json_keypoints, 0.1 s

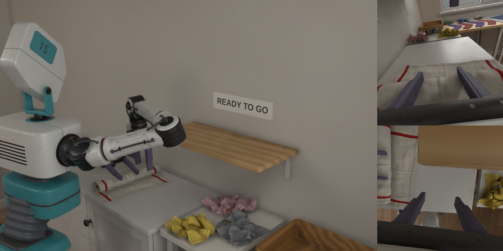R 344 -256 228, 9 -2 -100, -31 -95 -1, 75. L 476 -53 85, -22 -92 -33, -97 23 0, 85. Base. Camera -827 -1206 839, 81 51 -29, 53 -85 -1
{"right": {"points": [333.4, -253.3, 347.7, 358.3, -210.5, 228.6, 329.2, -300.6, 227.7]}, "left": {"points": [501.6, 57.5, 125.1, 424.5, -40.7, 85.5, 526.7, -64.7, 85.2]}, "base": [0.0, 0.0, 0.000]}

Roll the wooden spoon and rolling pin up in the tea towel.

{"right": {"points": [333.7, -253.2, 347.6, 358.6, -210.4, 228.5, 329.5, -300.5, 227.6]}, "left": {"points": [500.2, 51.6, 121.2, 423.1, -46.3, 80.7, 525.4, -70.5, 80.9]}, "base": [0.0, 0.1, 0.000]}
